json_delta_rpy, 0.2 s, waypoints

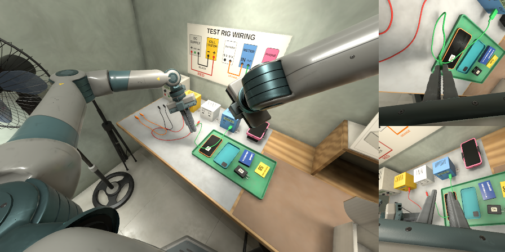R 566 32 1130, 65 15 -74, -44 -72 -53, 25. L 582 204 962, -14 -46 -88, 37 -85 38, 6. Base. Head 23 44. Camera 132 34 1446, 66 28 -69, 39 -92 0

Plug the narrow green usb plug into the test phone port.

{"right": {"position": {"x": -0.1, "y": 0.1, "z": 0.0}}, "left": {"position": {"x": 9.7, "y": -16.4, "z": 9.1}, "rotation": {"roll": 3.9, "pitch": 18.4, "yaw": 25.8}, "grip": 0.00}}
